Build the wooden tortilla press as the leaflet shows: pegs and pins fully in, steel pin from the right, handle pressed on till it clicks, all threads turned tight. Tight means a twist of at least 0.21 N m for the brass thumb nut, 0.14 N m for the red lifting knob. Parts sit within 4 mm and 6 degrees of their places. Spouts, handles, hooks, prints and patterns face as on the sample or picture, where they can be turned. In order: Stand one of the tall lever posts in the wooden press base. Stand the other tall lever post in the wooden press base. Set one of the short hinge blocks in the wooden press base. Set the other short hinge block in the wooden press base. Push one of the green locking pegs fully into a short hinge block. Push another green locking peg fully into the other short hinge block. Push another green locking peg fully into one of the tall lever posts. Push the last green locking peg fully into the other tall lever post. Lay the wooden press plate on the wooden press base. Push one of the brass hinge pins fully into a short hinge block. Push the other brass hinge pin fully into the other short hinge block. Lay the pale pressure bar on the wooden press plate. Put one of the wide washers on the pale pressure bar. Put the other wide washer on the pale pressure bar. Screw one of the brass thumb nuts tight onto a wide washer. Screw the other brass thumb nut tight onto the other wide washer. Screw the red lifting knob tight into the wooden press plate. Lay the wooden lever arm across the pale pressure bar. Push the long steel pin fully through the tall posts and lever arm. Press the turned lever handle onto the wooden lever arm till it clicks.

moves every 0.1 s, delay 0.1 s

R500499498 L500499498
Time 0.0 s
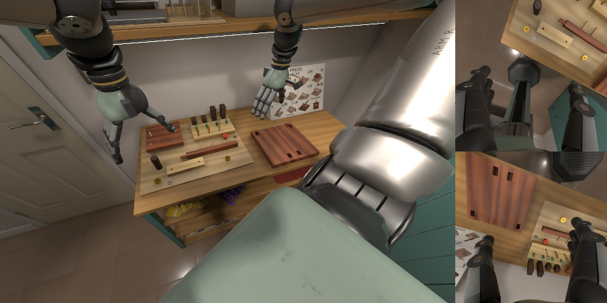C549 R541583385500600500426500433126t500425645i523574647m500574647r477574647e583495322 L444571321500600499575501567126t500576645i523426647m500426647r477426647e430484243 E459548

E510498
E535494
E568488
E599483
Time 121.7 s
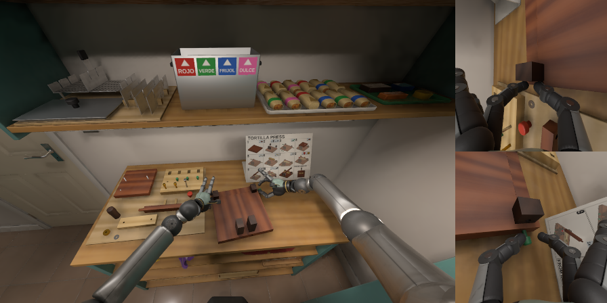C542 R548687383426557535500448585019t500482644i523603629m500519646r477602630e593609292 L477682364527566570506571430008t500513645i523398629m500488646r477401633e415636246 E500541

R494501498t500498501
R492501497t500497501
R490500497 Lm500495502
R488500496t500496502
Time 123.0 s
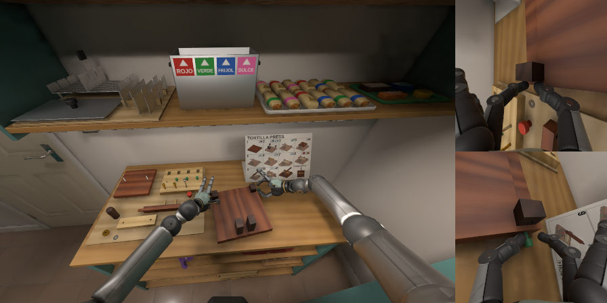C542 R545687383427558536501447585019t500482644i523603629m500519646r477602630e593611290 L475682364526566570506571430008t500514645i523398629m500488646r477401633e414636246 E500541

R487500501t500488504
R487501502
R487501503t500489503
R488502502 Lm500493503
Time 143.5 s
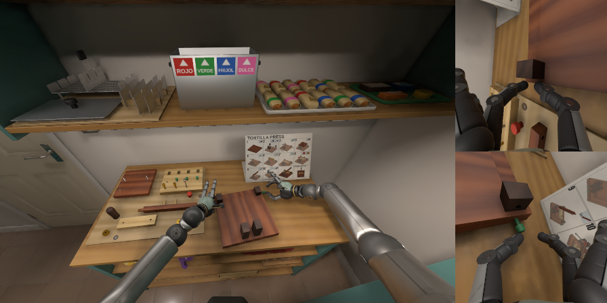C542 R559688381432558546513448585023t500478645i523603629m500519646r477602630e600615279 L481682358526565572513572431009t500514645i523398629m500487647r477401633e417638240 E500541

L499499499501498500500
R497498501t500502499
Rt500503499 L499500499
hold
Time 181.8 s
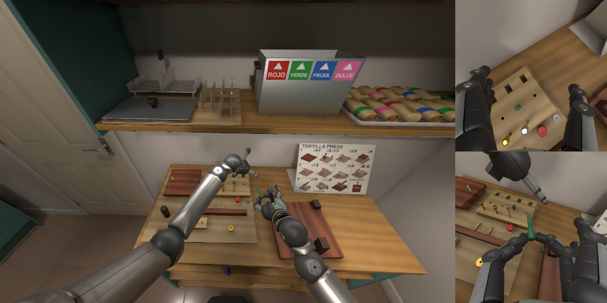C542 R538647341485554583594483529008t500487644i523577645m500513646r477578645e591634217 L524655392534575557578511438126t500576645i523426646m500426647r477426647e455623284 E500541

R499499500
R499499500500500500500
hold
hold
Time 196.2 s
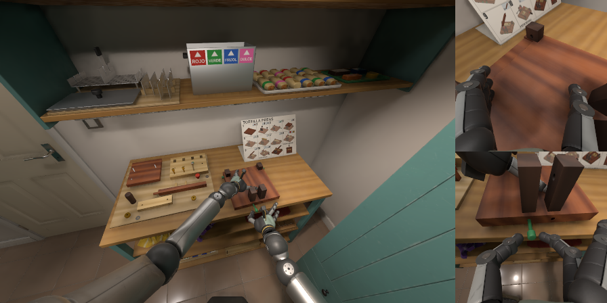C542 R538687345489554583597488520025t500477645i523602629m500521647r477602629e580638216 L525682391545557569578512438126t500576645i523426646m500426647r477426647e453629276 E500541

L499509498
L500511498t500499500
L500513498
L499515498
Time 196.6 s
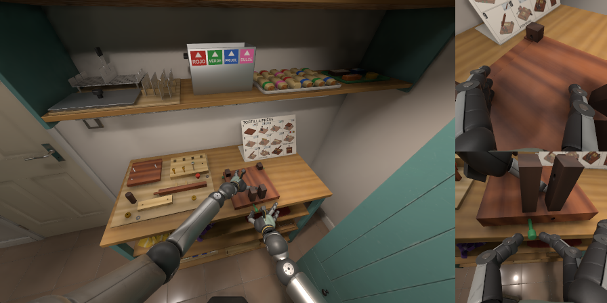C542 R538687346489554583597488520025t500477645i523602629m500521647r477602629e580638217 L526683392547556568578511438126t500576645i523426646m500426647r477425646e454628278 E500541

L499516498
L499517498r500502501
hold
hold
R500500502 Lr500503502
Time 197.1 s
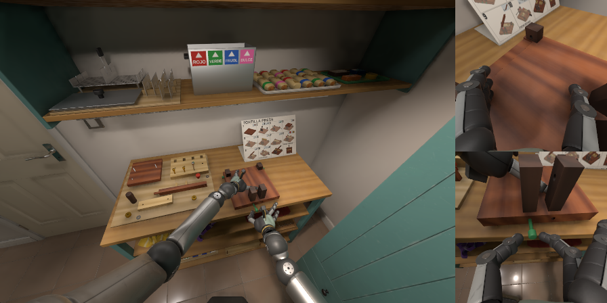C542 R538687346489554583597488520025t500477645i523602629m500521647r477602629e581638218 L526683393547555569578511438126t500576644i523426646m500426647r477424646e454628279 E500541

R501502503 L499518498t500498501
R501503505 Lr500504502
R501503505
R501503505
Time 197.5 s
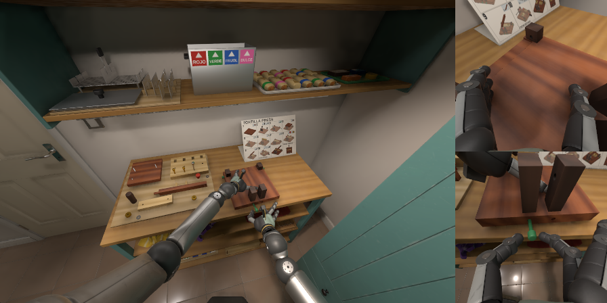C542 R538687348489554583597488520025t500477645i523602629m500521647r477602629e580638219 L526683393547555569578511438126t500576645i523426646m500426647r477424646e454628279 E500541

R501503505 Lr500505502
R501502505
Lr500506502
hold
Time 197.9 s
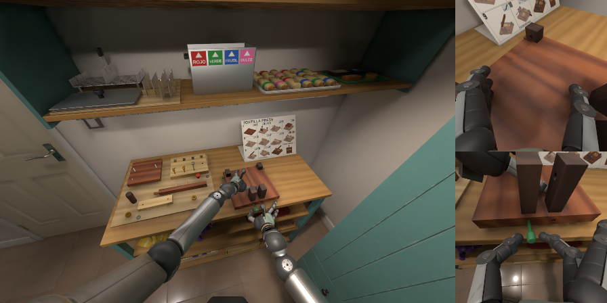C542 R538688349489554583597488520025t500477645i523602629m500521647r477602629e580638220 L526683393547555569578511438126t500576645i523426646m500426647r477424646e454628279 E500541

hold
R501501501 Lt500497501r500506502
Lr500507502
R502502502
R502503503 Lt500497502
Lt500496502r500508503
hold
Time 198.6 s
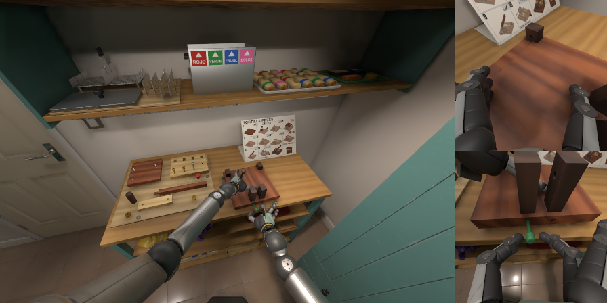C542 R539689349489554583597488520025t500477645i523602629m500521647r477602629e580638221 L526683393547555569578511438126t500577644i523426646m500426647r477425646e454628279 E500541

Lr500508503
hold
Rt500503500m500497500 Lr500509503
Rt500505500m500495500 Lr500509504
Rm500495500 Lt500495502
Rt500505500m500495500 Lr500510504
Rt500505500m500495500
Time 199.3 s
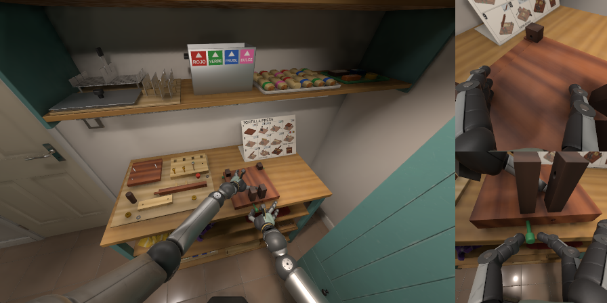C542 R539689349489554583597488520018t500481645i523602629m500517647r477602629e580638221 L526683393547555569578511438126t500576645i523426646m500426647r477425646e454628279 E500541

Rt500500501m500495500
Rt500503499m500495498
Rt500514494i500497503m500479490r500497503 Lr500511504
Rt500524487i500494505m500466479r500494505
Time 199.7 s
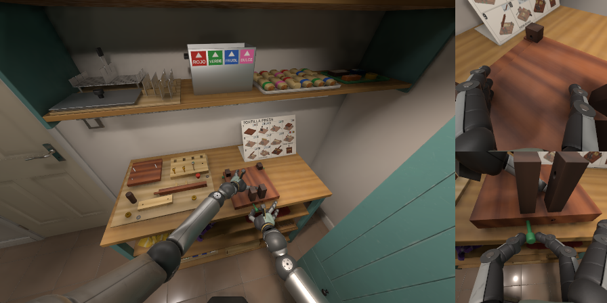C542 R539689349489554583597488520013t500483645i523602629m500513647r477602629e580638221 L526683393547555569578511438126t500576645i523426646m500426647r477425646e454628279 E500541

Rt500528484i500494505m500462474r500494505 Lt500494502
Rt500528485i500494505m500462475r500494505 Lr500512504
Ri500494505r500494505
Ri500493505r500493505 Lt500494503
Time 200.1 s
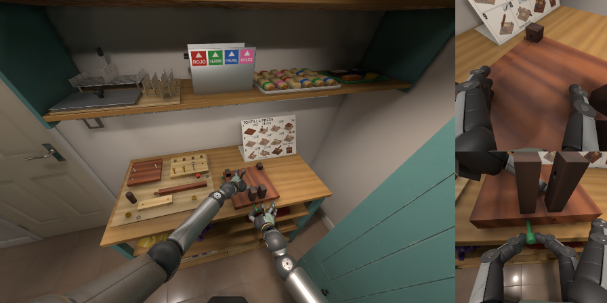C542 R539689349489554583597488520008t500485644i523596634m500512646r477597634e580638221 L526683393547555569578511438126t500577644i523426646m500426647r477425646e454628279 E500541

Rt500526486r500493505
Rr500493504 Lt500493503r500513504
Ri500496502r500493504
Ri500496503
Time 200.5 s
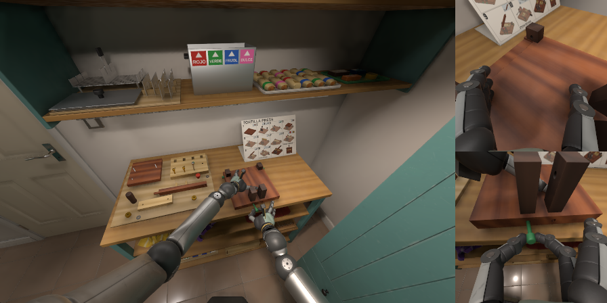C542 R539689349489554583597488520008t500485644i523589639m500512646r477589640e580638221 L526683393547555569578511438126t500577645i523426646m500426647r477425646e454628279 E500541

Ri500495503r500495503
Lt500492503
Ri500500499r500496502
Ri500500499r500498501 Lr500514505
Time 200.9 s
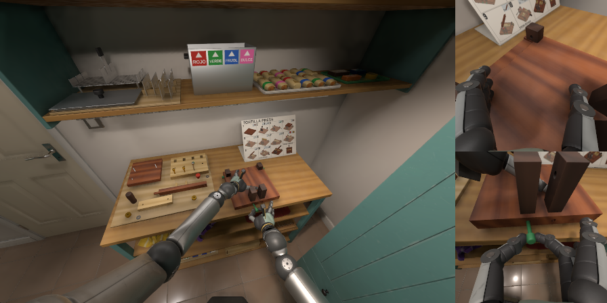C542 R539689349489554583597488520008t500485644i523584643m500512646r477582643e580638221 L526683393547555569578511438126t500577645i523426646m500426647r477425646e454628279 E500541

Ri500498501
Ri500495503r500499500
Lt500492503
Lr500515505
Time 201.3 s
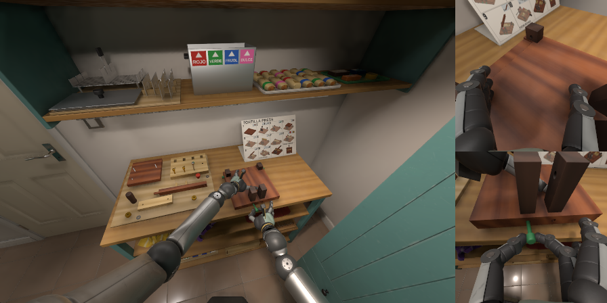C542 R539689349489554583597488520008t500485644i523583643m500512646r477580644e580638221 L526683393547555569578511438126t500576645i523426646m500426647r477425646e454628279 E500541

R501501500i500499500r500498501
R501503500
R501505500 Lt500491503
R501506500i500498500 Lr500516505
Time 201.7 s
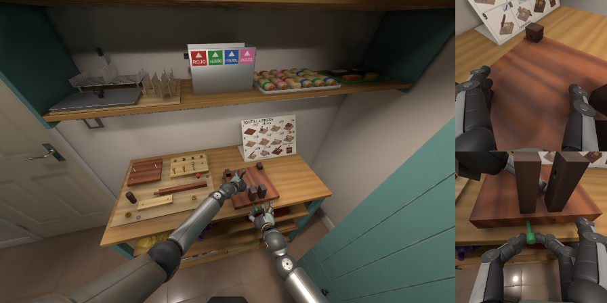C542 R539689349489554583597487520008t500485644i523579645m500512646r477578645e580638221 L526683393547555569578511438126t500576645i523426646m500426647r477425646e454628279 E500541

R501506501
R500505502
hold
R500502504 Lr500517505
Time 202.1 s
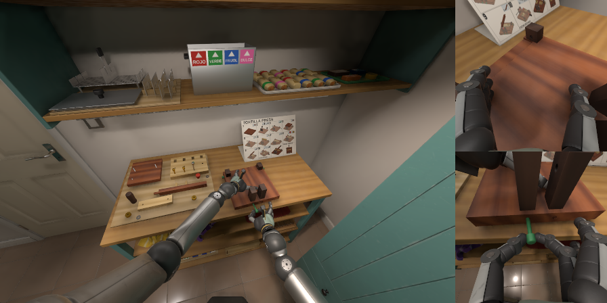C542 R539691349489554583597488520008t500486644i523577645m500512646r477578645e579639221 L526683393547555569578511438126t500576645i523426646m500426647r477425646e454628279 E500541

R500502505 Lt500491504
R499501506
R499501507 Lr500517505
Re502500506
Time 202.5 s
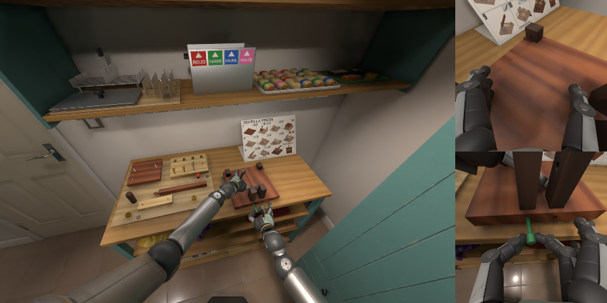C541 R539691350489554583597488520008t500486644i523577645m500512646r477578645e579639222 L526683393547555569577511438126t500576645i523426646m500426647r477426646e454628279 E500541

R500500505
Lt500491503
hold
Rt500515493m500476488
R500500504t500501499m500497499
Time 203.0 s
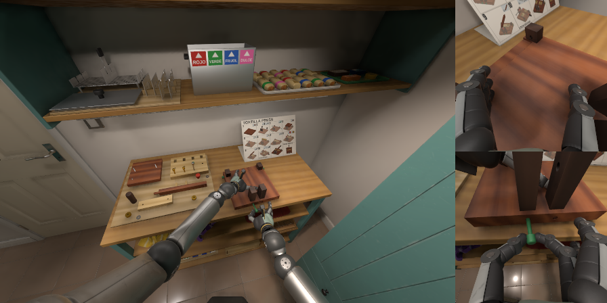C541 R539692350489554583597488520010t500485644i523577645m500513646r477578645e580639223 L526683393547555569577511438126t500576645i523426646m500426647r477426647e454628279 E500541

R500500503t500499500m500500501
Rm500501500
R501501502t500499500
R501501500m500500499
R502501498t500497500i500503499m500503499r500503499
R503500494t500497500
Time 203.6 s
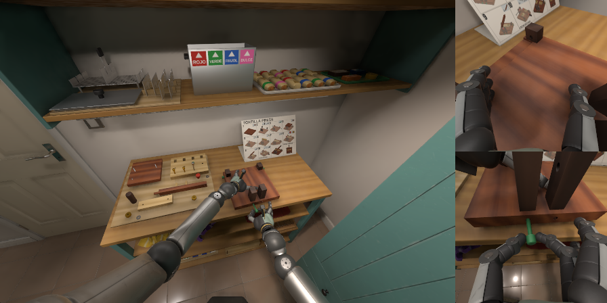C542 R539692350489554583597488520014t500483644i523577645m500515646r477578645e580639222 L526683393547555569577511438126t500576645i523426646m500426647r477426647e454628279 E500541

R504500490
R504501487i500509496m500502500r500508495
R506501488i500514492m500502501r500514491
R508500491t500499501i500514492r500516489
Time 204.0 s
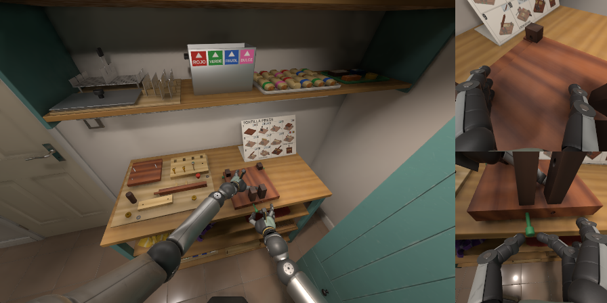C542 R540692346489554583597488520019t500480644i523582643m500517646r477582644e581638219 L526683393547555569577511438126t500576645i523426646m500426647r477426647e454628279 E500541

R511500496i500513491r500513491
R514499502i500510492r500509493 Lt500490503
R513499504r500506495
hold
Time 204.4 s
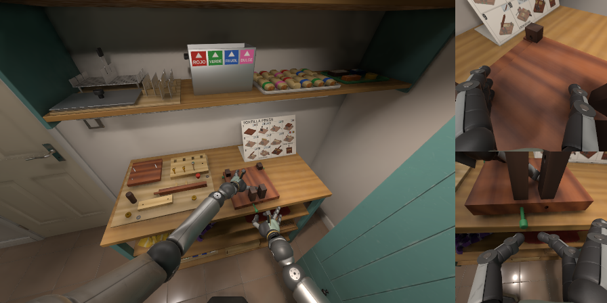C542 R544691343489554583597488520022t500479645i523598633m500519647r477598632e585636216 L526683393547555569577511438126t500576645i523426646m500426647r477426647e454628279 E500541

Ri500504496r500502498
Lt500490504
hold
Rr500501500
R501500502i500504496
R501500504
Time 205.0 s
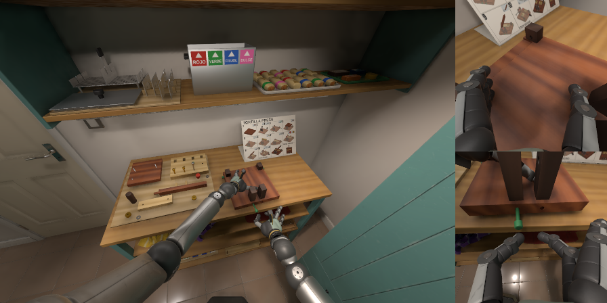C542 R546691344489554583597487520022t500479645i523598633m500519647r477602629e586636216 L526683393547555569577511438126t500576645i523426646m500426647r477426647e454628279 E500541

R500500506 Lt500490504
R499500506
R499500507i500506494
R499500507
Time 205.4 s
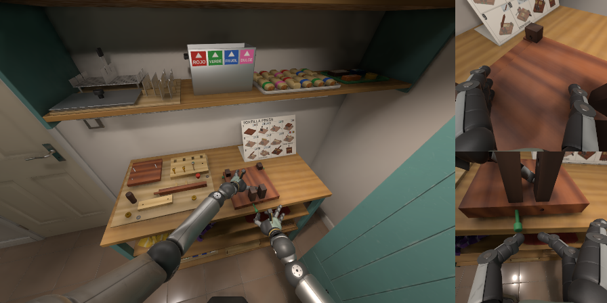C542 R546690345489554583597488520022t500479645i523598633m500519647r477603629e585636217 L526683393547555569577511438126t500576645i523426646m500426647r477426647e454628279 E500541

R499500507i500504496
R499499509i500504496
R498500511
R498500511t500496501i500504496
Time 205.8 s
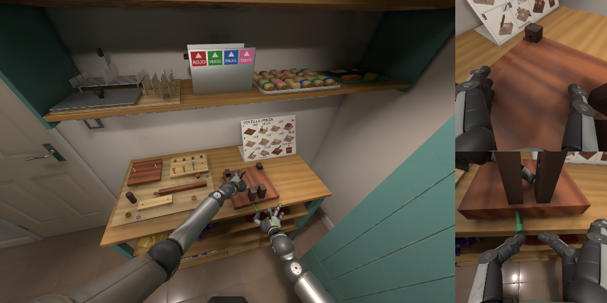C541 R545690347489554583597487521019t500482644i523598633m500519647r477603629e585637219 L526683393547555568577511437126t500575645i523426646m500426647r477426647e454628280 E500541

R498500511
R498500511t500495502 Lt500491503
R498500511t500494502 Lr500515505
R497499513i500504496
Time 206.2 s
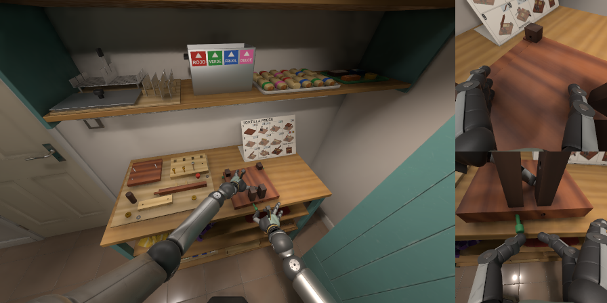C541 R544691349489555583597488521019t500482644i523598633m500519647r477603629e584637221 L526683393548555568577511437126t500575645i523426646m500426647r477426647e454628280 E500541

R497499514t500493503 Lt500492503
R497500513 L498519499
R498500512 L498520499
R498499511i500506494
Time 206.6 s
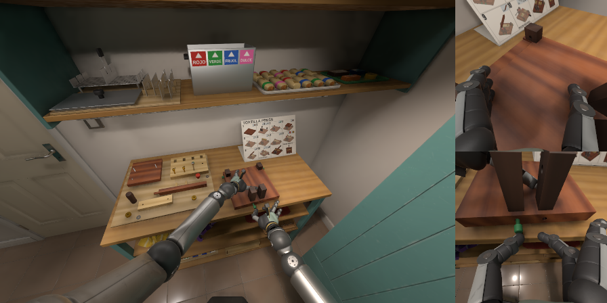C541 R544691352489555583597488521022t500479645i523598633m500519647r477603629e583638223 L526683393547555569577511438126t500575645i523426646m500426647r477427647e454628279 E500541

R498500511e499502509 Lt500492503
R498500512i500504496
R498500512i500504496 Lr500514504
R498500512t500498501
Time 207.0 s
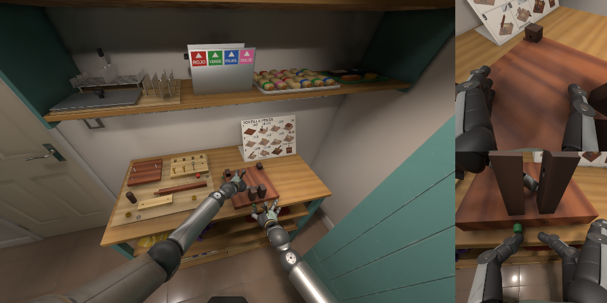C541 R543690354489555583597487521023t500478646i523599632m500519647r477603629e583638226 L526683393547555569577511438126t500575645i523426646m500426647r477427647e454628280 E500541

R498500512i500504496 Lt500493503
R498500514 Lr500513504
R498499516
R500502504500500500500
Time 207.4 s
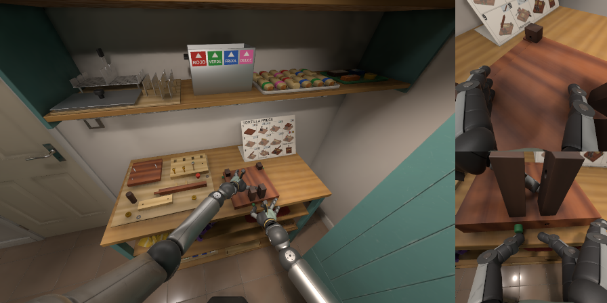C541 R542691355488555583597488522021t500480645i523598633m500519647r477603629e582639227 L526683394547555569577511438126t500575645i523426646m500426647r477427647e454628280 E500541

Ri500504496 Lt500494502
hold
hold
Lr500511503
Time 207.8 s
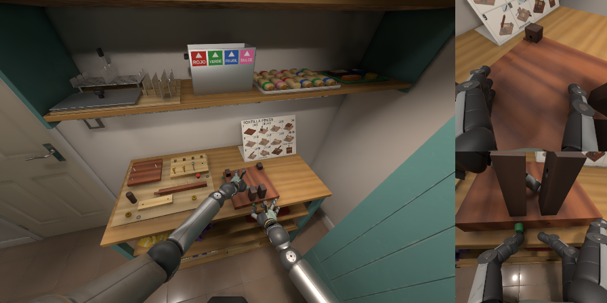C541 R542691354488555582597488523022t500479645i523598633m500519647r477603629e583638226 L526683393547555569577511438126t500575645i523426646m500426647r477428647e454628279 E500541

Rt500498501i500504496
Lt500494502
R500499503 L498517499
R501496500t500498500 L498514499r500511503
R501487497500500499500t500496500i500504496m500503500 L498503499r500510503
R501477494499498496500 L498489498
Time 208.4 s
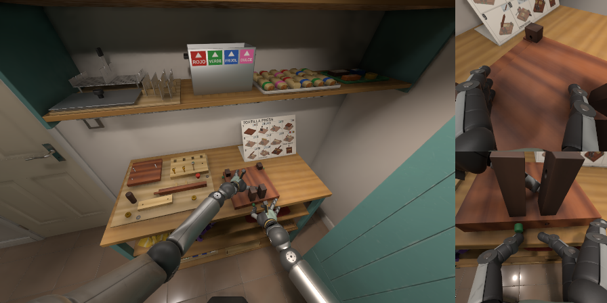C542 R542690354488555583597488522023t500478646i523598634m500519647r477603629e583638225 L526682393547556569577511438126t500576645i523426646m500426647r477428647e454628278 E500541

R499472495499495491500t500499499m500502500 L495470497500498502500r500508503
R495469498500491484500t500501499 L491452495500496500500t500501500r500499500
R492470502500487479500e515496519 L480453489499493499500t500504499r500492498e485509486
R491472505499485477500i500504496 L466461485499490499500t500505498r500491497
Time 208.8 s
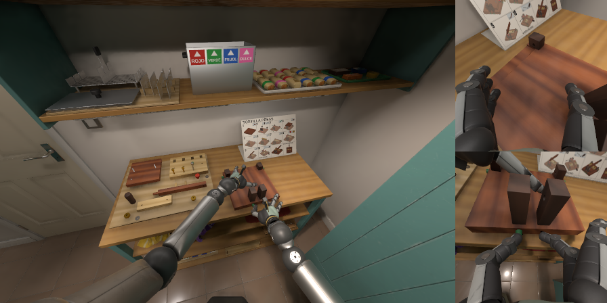C542 R541679351489557581592475530028t500476645i523597634m500521647r477603629e586637222 L523671390544558569579512440126t500571647i523426646m500426647r477436650e451630273 E500541

R490473508498484476500 L454474482498489499500
R490473508498484475500 L444485479498488499500
R491473508498483476500 L439492477498488499500r500498499e470512469
R490473507498483477500i500504497 L439493476499488499500e470509469
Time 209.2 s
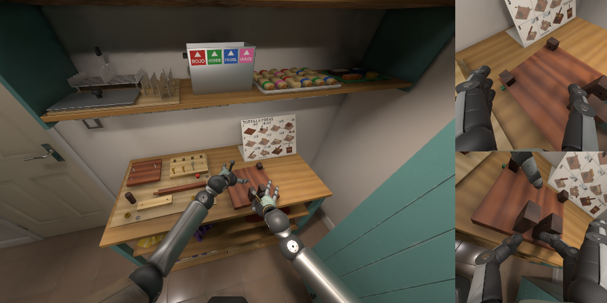C542 R538667354493562578569447549027t500476645i523597634m500521647r477603629e592635235 L505659383533559573588509453126t500575645i523426646m500426647r477427647e441636262 E500541

R489476508497482477500 L439494476499488499500e472507467
R487481510497482477500 L439494476499488498500e474504467
R483487513497482477500i500504496 L439494476499488498500
R480493517497481477500 L438494476500487498500
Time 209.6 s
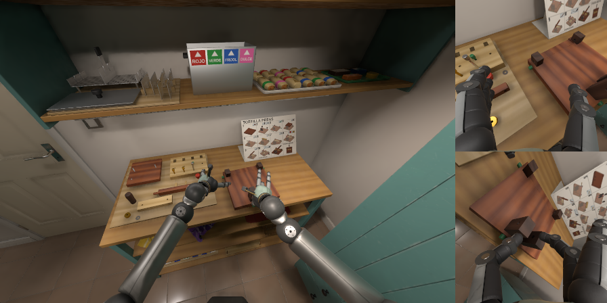C542 R533657358495567574532431565027t500476645i523599632m500521647r477603629e596632250 L479656373521560577595506469126t500575645i523426646m500426647r477426646e429640248 E500541

R478498518496481478500i500504497 L439495476500488499500
R478499518496481479500i500502498 L440494476500488499500e481498469
R478498518496480479500i500504497 L440493476500488498500e482496469
R478499517496480480500i500502498 L443494477500488498500e486495471
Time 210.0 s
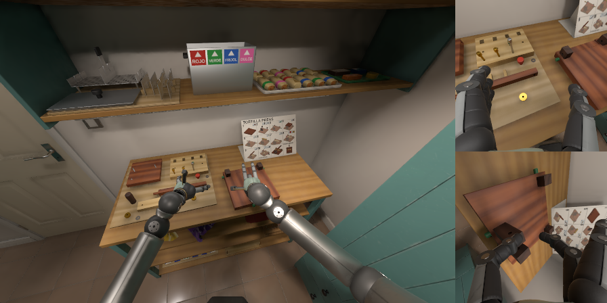C542 R525656366499572569488431571027t500476645i523601631m500521647r477603629e591629265 L453654362509560579599504486126t500575645i523426646m500426647r477426646e421639232 E500541

R478499518496480480500i500501499 L452495481501490499500e490495476
R478499519496479480500 L466496486501493499500e493497484
R479499518495479481500i500502498 L482498493500496500500
R480499519495479481500 L493499497
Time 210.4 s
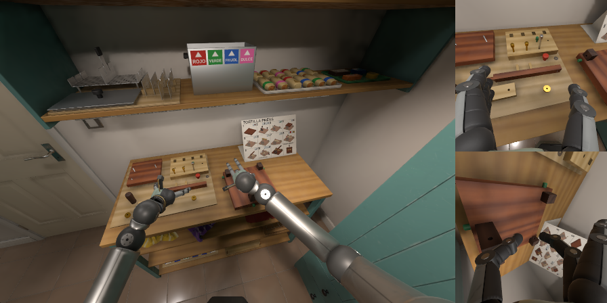C542 R515656375501576565448445565027t500476645i523601631m500521647r477603629e580627277 L433652354499559581600501500126t500575645i523426646m500426647r477426646e417638221 E500541

R480499519495479481500
R479498518495478482500
R479498517494478483500
R480498517494479483500
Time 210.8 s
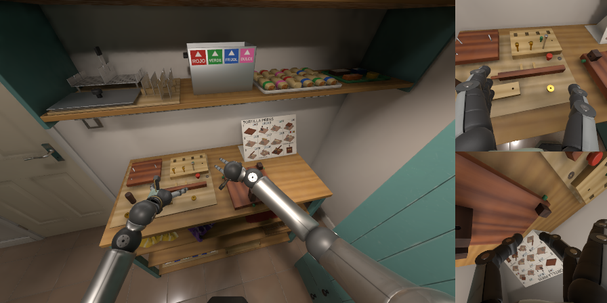C542 R506656383504580560417469546027t500476645i523601631m500521647r477603629e568622287 L431652354497560580600502502126t500575645i523426646m500426647r477426646e416637220 E500541

R484499514495483486500
R489499510497488491500
R495499504499493495500
hold
